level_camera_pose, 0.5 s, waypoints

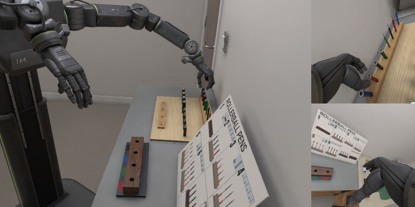R -187 267 543, 0 100 0, 81 0 -58, 81, tips 13 -10 103, 18 89 104, 3 90 105, -11 90 102, -24 88 86. L 250 504 1153, -1 100 0, -83 0 56, 24, tips 13 -21 104, 20 -58 105, 5 -58 105, -8 -33 55, -18 -32 50. Base. Camera 616, 1 46 89, 100 -2 0
R453567386500600500581500442081t500500500i500500500m500500500r500500500l500500500 L563626538499600500417500556024t500500500i500500500m500500500r500500500l500500500 B500500500

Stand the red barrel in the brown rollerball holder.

L563636538500600500417500556024l499500500
